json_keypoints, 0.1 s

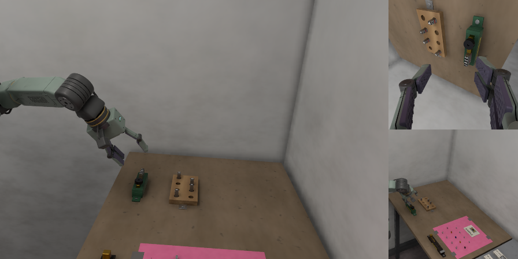R 516 330 946, 41 46 -79, -85 -11 -51, 70. Base. Camera 823 -473 1355, -15 92 -36, 98 19 7
{"arm": {"points": [467.2, 274.6, 1040.5, 554.5, 335.0, 968.7, 477.8, 324.9, 923.1]}, "base": [0.0, 0.0, 0.000]}

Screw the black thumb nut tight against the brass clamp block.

{"done": true}
